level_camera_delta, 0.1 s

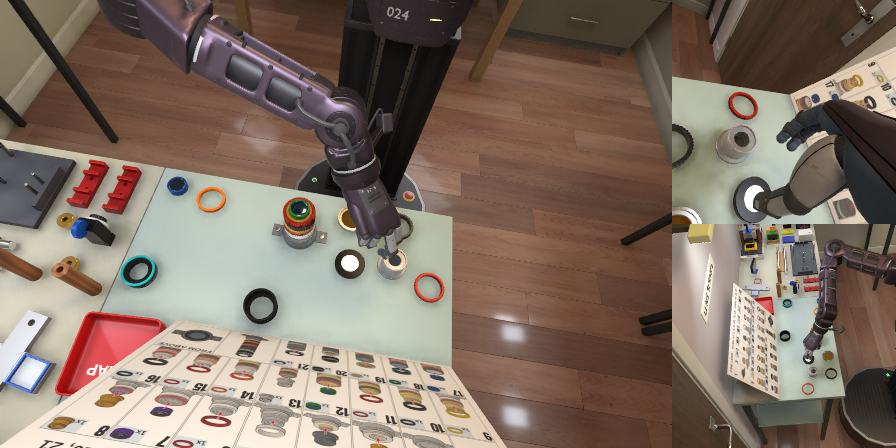R 98 517 250, 0 100 1, 59 1 -81, 51, tips 12 8 105, 20 71 105, 5 71 106, -8 34 55, -18 33 50. Base. Camera 621, 7 89 45, 100 -8 0

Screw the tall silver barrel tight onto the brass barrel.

R539533487499500500501t500500500i500500500m500501500r500500500l500500500 B500500500
